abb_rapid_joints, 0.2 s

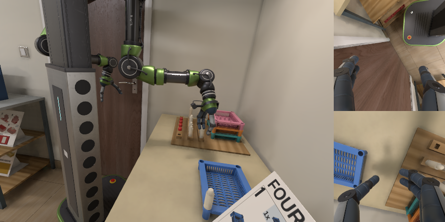R joints 49 -9 100 -38 -82 -102, 252 -523 145, 1 0 -100, 57 82 1, 44, tips 0 -31 146, 12 30 147, -12 30 147. L joints -6 -39 125 0 -109 0, 207 207 164, 29 -3 -96, -95 9 -29, 126, tips 0 75 145, 12 -74 147, -12 -74 147. Torso joints 813. Base. Camera -393 -796 437, 75 59 -31, 64 -76 8
T_ROB_R: MoveAbsJ [49.3,-9.0,100.4,-38.4,-81.5,-102.2], vmax, fine, tool0;
T_ROB_R: g_MoveTo 43.6;
T_ROB_R: Set_thumb [0.0,-31.0,145.6];
T_ROB_R: Set_index [11.5,29.7,146.8];
T_ROB_R: Set_middle [-11.5,29.8,146.8];
T_ROB_L: MoveAbsJ [-5.8,-39.4,125.2,0.2,-108.9,0.2], vmax, fine, tool0;
T_ROB_L: g_MoveTo 126.1;
T_ROB_L: Set_thumb [0.0,75.2,145.4];
T_ROB_L: Set_index [11.5,-74.1,146.5];
T_ROB_L: Set_middle [-11.5,-74.1,146.5];
Set_torso [812.5];
Set_base [0.0,0.0,0.0];

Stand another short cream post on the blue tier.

T_ROB_R: MoveAbsJ [38.3,-7.7,99.3,-38.1,-83.0,-100.9], vmax, fine, tool0;
T_ROB_R: g_MoveTo 44.1;
T_ROB_R: Set_thumb [0.0,-31.2,145.6];
T_ROB_R: Set_index [11.5,30.2,146.5];
T_ROB_R: Set_middle [-11.5,30.2,146.4];
Set_base [0.1,0.0,0.0];
